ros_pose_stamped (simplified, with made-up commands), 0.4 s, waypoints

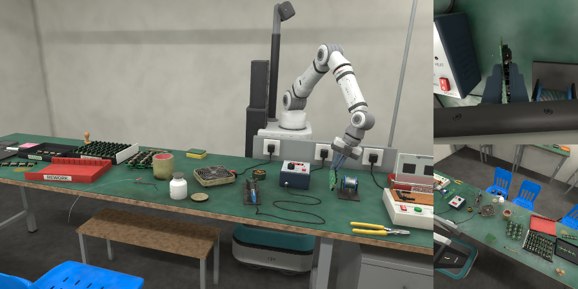R 248 -523 89, -36 1 -93, 93 -6 -36, 8. Base. Camera 67 -1831 569, -24 93 -30, 97 25 0
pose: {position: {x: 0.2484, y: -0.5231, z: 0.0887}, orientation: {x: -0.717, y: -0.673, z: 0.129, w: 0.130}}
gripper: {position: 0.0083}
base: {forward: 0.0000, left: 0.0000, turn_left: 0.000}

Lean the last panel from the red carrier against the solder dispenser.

pose: {position: {x: 0.2592, y: -0.5231, z: 0.0717}, orientation: {x: -0.693, y: -0.649, z: 0.220, w: 0.225}}
gripper: {position: 0.0003}
